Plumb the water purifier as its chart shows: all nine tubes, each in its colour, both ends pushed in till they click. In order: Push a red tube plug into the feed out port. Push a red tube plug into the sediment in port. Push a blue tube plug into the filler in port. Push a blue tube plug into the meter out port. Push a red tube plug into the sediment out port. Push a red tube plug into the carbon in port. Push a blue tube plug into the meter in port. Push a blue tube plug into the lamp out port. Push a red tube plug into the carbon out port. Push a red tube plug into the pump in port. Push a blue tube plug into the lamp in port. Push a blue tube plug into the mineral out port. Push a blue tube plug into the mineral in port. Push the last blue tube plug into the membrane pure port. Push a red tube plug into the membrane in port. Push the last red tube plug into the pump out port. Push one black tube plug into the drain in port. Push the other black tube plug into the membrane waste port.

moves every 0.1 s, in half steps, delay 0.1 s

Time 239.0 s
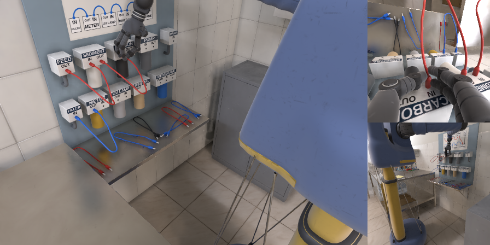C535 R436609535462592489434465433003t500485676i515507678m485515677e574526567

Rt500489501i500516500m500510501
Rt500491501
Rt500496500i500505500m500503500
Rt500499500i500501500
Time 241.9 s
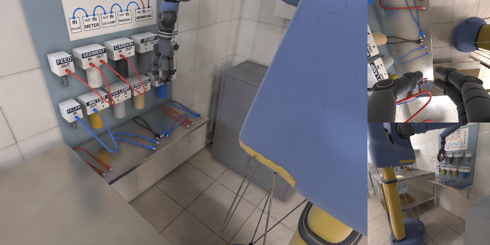C535 R480627509489598486568497427025t500476676i515523678m485523678e583517570

R539614454517420504500e462538489
R535610456517422504500e462540489
R528612459515422503500e458548486
R516614465514422505500e453552480
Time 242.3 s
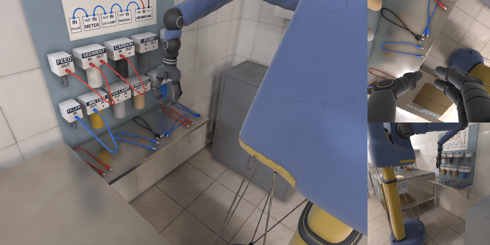C535 R488652500493599492597505477025t500476676i515523678m485523678e575525567

R497616476511422505500e452554478
R480614487509422504500
R465614495508422506500
R454612500508420506500
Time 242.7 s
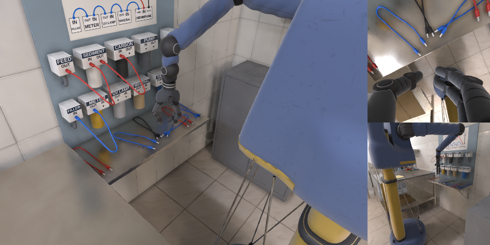C535 R486677496494600495594507534025t500476676i515523678m485523678e564536562

R446612505508422503500e435550456
R438606506507424500500e424546444
R434590509508432498500e433554445
R441576509508444496500e447568450
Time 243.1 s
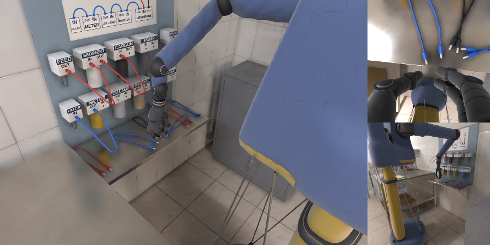C535 R473703498497600497557504582025t500476676i515523678m485523678e546549549

R453548509505462496500
R467524506504476498500
R483510503
R494500498503498499500
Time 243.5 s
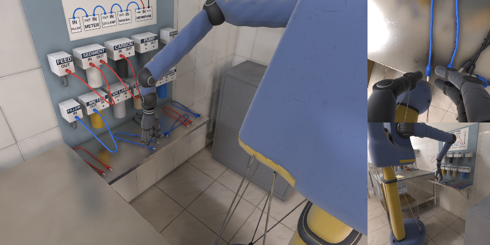C535 R466710499500600499539501592025t500476676i515523678m485523678e540555543

hold
R499498497
hold
hold
R499506497502502501500t500503499i500498499m500498499
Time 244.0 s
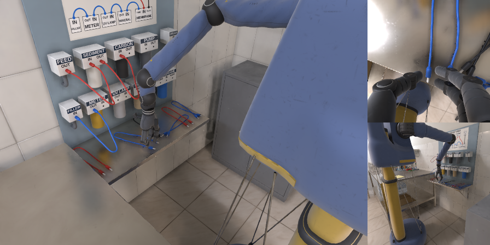C535 R466710500500600500539500592025t500476676i515523678m485523678e539555542

R501514498502504501500t500502500i500498500m500498500
R502526497500504500500t500502500e509540501
R499530497500506500500t500502501i500498501m500498501e518560502
R501526498t500504500i500496500m500496500e514552500
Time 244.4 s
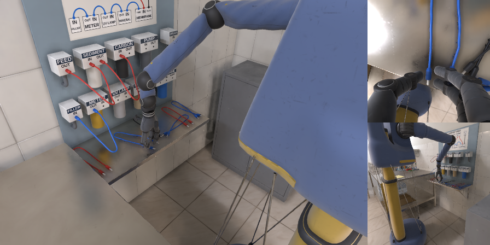C535 R466715500500600500541500591021t500478676i515521678m485521678e539559542

R500512500t500504500i500495500m500495500e502520497
R499506497t500505500i500495500m500495500e499510497
Rt500504500i500495500m500495500
Rt500504500i500495500m500495500
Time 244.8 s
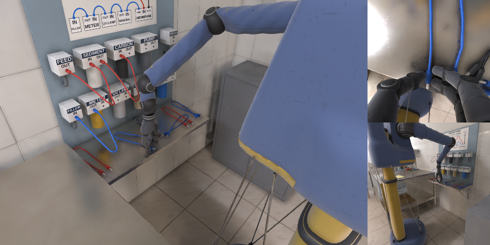C535 R466718499500600500543500590010t500483677i515515678m485516678e541565542

Rt500499500i500495500m500500499
Rt500501500i500499500m500498500
Rt500505498i500498499m500496499
Rt500508497i500497498m500494498
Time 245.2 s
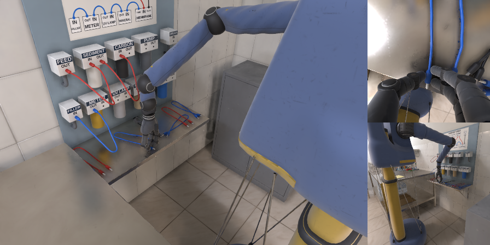C535 R466717500500600500543500590009t500483677i515513678m485516678e541565542

R503498492500504500500t500509496i500495497m500493497
R506498480500510500500i500494498
R511496462500520500500t500508497
R517496439502530501500
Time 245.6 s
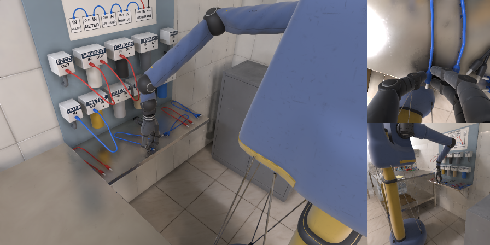C535 R467718497500600500547500588007t500484676i515513678m485515678e541566542

R521498422502536501500m500493498
R524502417500536500500
R519504433500528500500
R514506451500518500500
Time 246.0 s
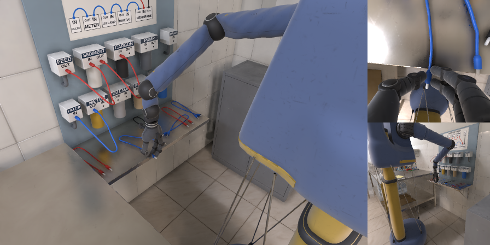C535 R471718482499600500567500574007t500484676i515513678m485515678e541571541

R508508474497510498500
R501510491494504494500
R498510499493500493500t500507497i500496498m500495497
R498508499493500493500t500500499i500503499m500501499
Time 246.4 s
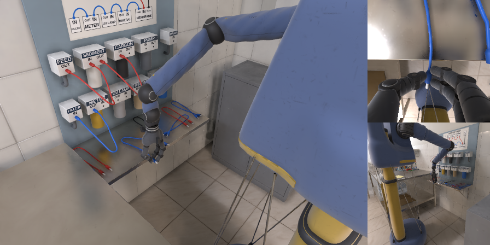C535 R472720478502600497572500569007t500484676i515512678m485515678e541576539

R500504500t500493500i500510500m500508499
Rt500489501i500512501m500511501
Rm500509501
hold
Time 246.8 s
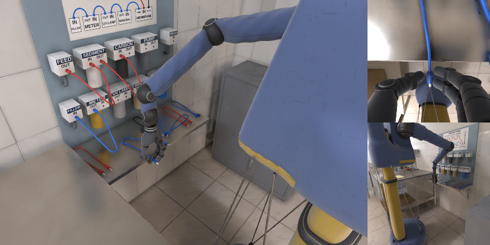C535 R472721478504600495572500569025t500476677i515523678m485523678e541576538

hold
R499498497
hold
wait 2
R502500504493486493500
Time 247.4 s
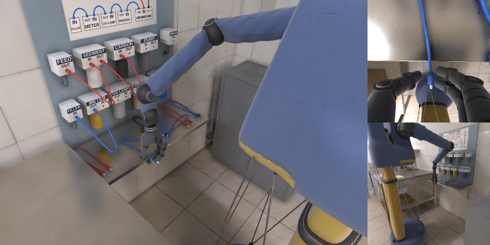C535 R472721478504600495572500569028t500474677i515524678m485524678e541576538

R504502505489476488500t500505500i500496500m500495500
R502500504492482490500i500495500
R502498501496492495500t500506500i500495500m500495500
Rt500506500i500495500m500495500
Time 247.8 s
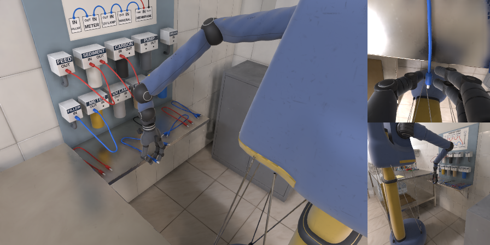C535 R473721479511599491563500577020t500478677i515521678m485521678e539576537

R501498498t500505500i500495500m500495500
Rt500505500i500495500m500494500
Rt500500499i500495500m500499500
Ri500495500
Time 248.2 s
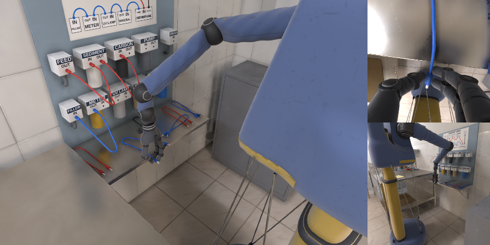C535 R473721479512599490563500578010t500483677i515515678m485516679e539575537

Ri500494500
Ri500494500
Ri500499499m500498499
Rt500505498i500497498m500494498
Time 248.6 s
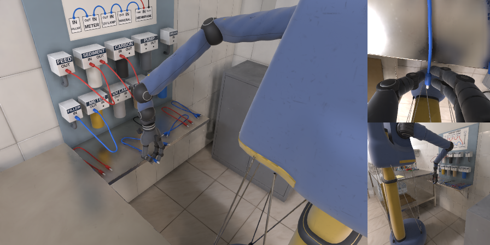C535 R473721479512599490563500578010t500481676i515511679m485517678e539575537

Rt500509497i500494497m500492497
Rt500511496i500492497m500491497
hold
hold
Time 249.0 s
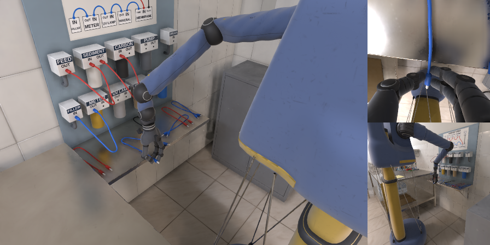C535 R473721479512599490563500578008t500483676i515511678m485515678e539575537

Ri500492497
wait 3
R504488493502508501500t500513495i500489496m500489496
R509476487501520503500t500514494i500489495
R518456476501536506500m500488495
R526438469503550507500t500514494i500489495
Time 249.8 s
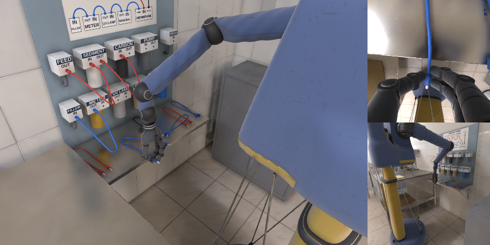C535 R474718478509599490570501571007t500483676i515511678m485514678e543575541

R532424464502564508500
R530420462498572506500
R522428467490574500500e554502539
R511436473482572495500
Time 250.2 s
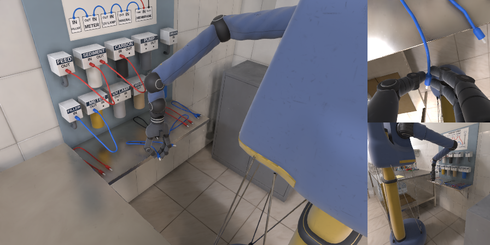C535 R480705472500599489592504538007t500483676i515510678m485514678e552574548

R501448484472570491500
R495456489467570488500
R492460494463568487500
R493460493462568489500
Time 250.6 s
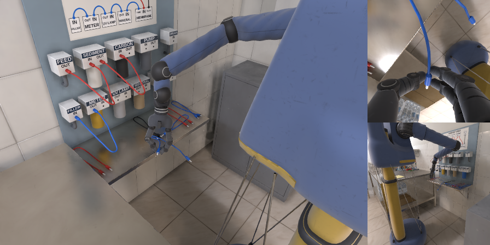C535 R480693468495596473599501486007t500483676i515510678m485514678e564578555

R493460493462568489500
R493460493462568489500
R485462497462568489500
R477466506462566489500e584548511
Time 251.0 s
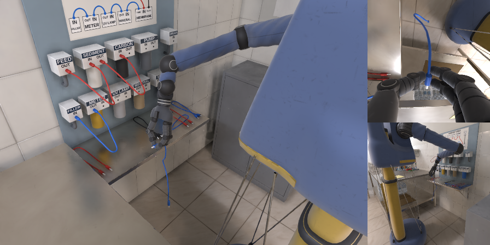C535 R478684466483586452576480438007t500483676i515510678m485514678e586591561

R458470523463562490500
R440472539463560490500
R420476557465558491500
R408480568465556491500
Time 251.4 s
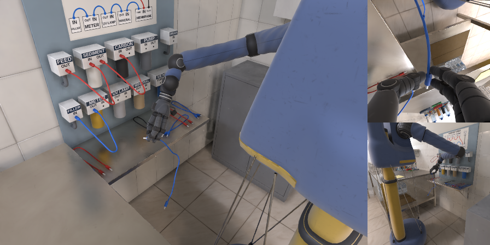C535 R470678470468576443545459421007t500483676i515511678m485514678e596597561

R403480572467554492500
R400480573467556492500
R400480573468556493500
R401480571468556493500e491536474
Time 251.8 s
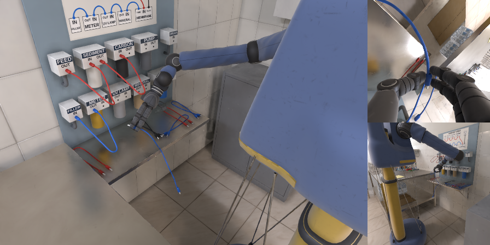C535 R450674485451565442509438422007t500483676i515510678m485514678e598605558

R403478569473554489500
R407480563480550487500
R418480551488542482500
R433482539496532481500
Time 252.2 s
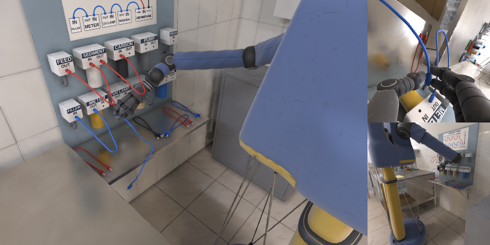C535 R427670502435559453473424441007t500483676i515510678m485514678e590610552

R452482525501522484500
R472488510503514488500
R488492504
hold
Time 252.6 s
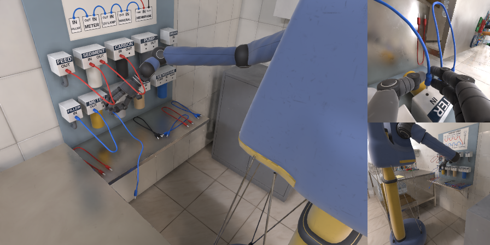C535 R419668507436566461458427446007t500483676i515510678m485514678e583607551

hold
hold
hold
hold
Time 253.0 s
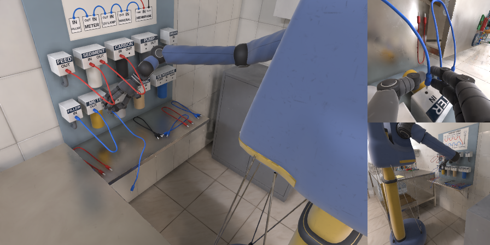C535 R418667507436566462457428446007t500483676i515510678m485514678e582607550

hold
hold
R501498498
hold
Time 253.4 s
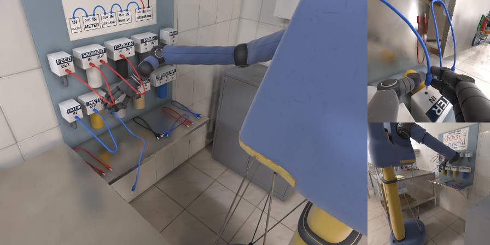C535 R418667507436566462457428446007t500483676i515510678m485514678e582607550

hold
hold
hold
hold
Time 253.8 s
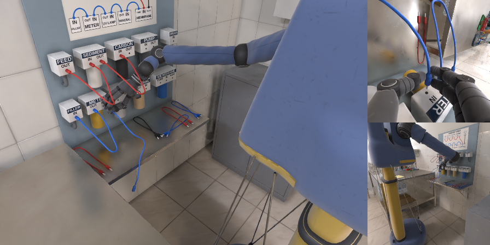C535 R418667508436566462457428446007t500483676i515510678m485514678e582607550

hold
R494498501
R489500505502498501500
R487500505
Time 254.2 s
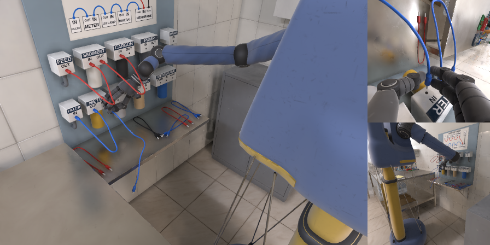C535 R417667508436566462457428446007t500483676i515510678m485514678e581606550

R488500507
R491498506
R494498506
R493498503
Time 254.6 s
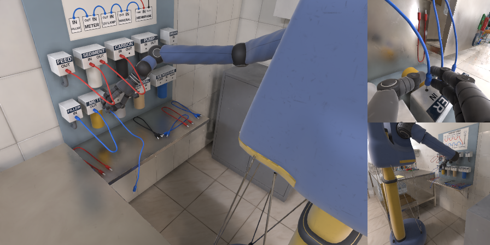C535 R415668510436566462458428445007t500483676i515510678m485514678e579606550

R493498503
R492496504
R491496506
hold
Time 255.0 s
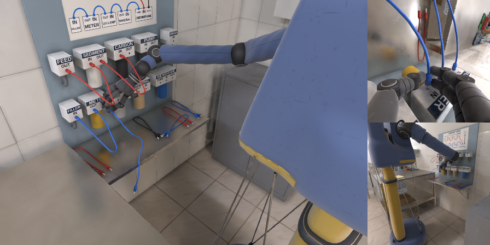C535 R414668511436566462458428445007t500483676i515510678m485514678e578605550

R494500501
hold
R498498499
hold
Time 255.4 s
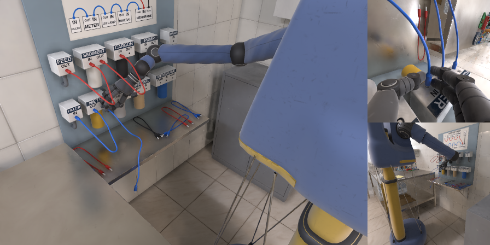C535 R413668511436566462458428445007t500483676i515510678m485514677e577605549

hold
hold
hold
R498498499
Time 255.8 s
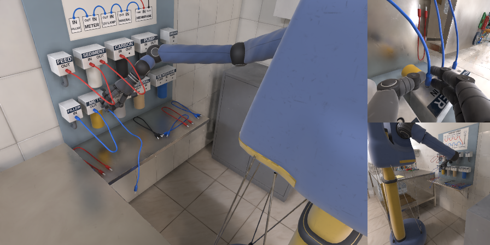C535 R413668511436566462458428445007t500483676i515510678m485514677e577605549

R497498501m500489496
Rt500509496i500494497m500493497
Rt500500499i500504499m500501499
Rt500494501i500511500m500507500
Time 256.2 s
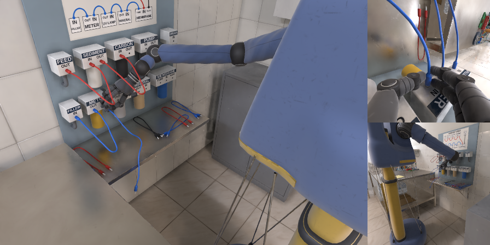C535 R413668512436566462458428445007t500483676i515511678m485515677e577605549

Rt500493501i500511500m500507500
Rt500493501i500509501m500507501
Rt500497501i500503501m500503501
hold
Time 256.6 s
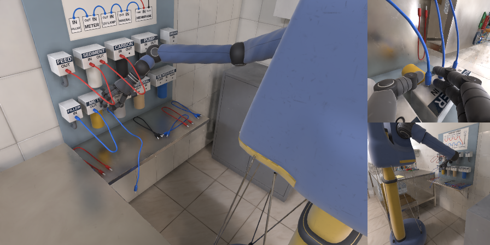C535 R413668512436566462458428445022t500477676i515522678m485522678e577605549

R501498496t500501500
R507500490502504504500m500499500
R515502486503508507500t500505500i500495500m500495500
Rt500505500i500494500
